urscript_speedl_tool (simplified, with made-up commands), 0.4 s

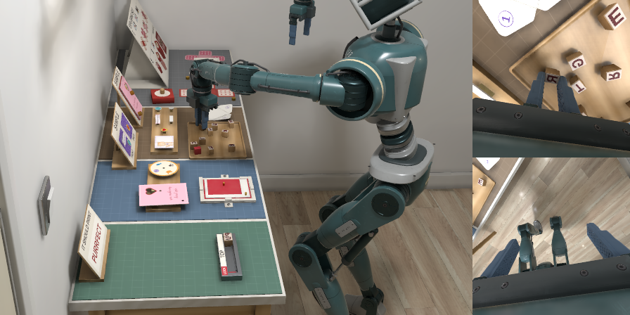R 255 766 2151, 0 100 0, 49 0 87, 110. L -80 1039 1982, 0 100 0, 71 0 -70, 21. Base. Camera 1069, 2 51 86, 100 -4 0

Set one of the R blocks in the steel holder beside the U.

right: speedl(in_tool([0.000, 0.000, 0.000, 0.00, 0.00, 0.00]), a=5)
right: rq_move(0)
left: speedl(in_tool([-0.010, 0.014, -0.067, 0.00, 0.00, -0.02]), a=5)
left: rq_move(230)
set_base([0.000, 0.000, 0.000])
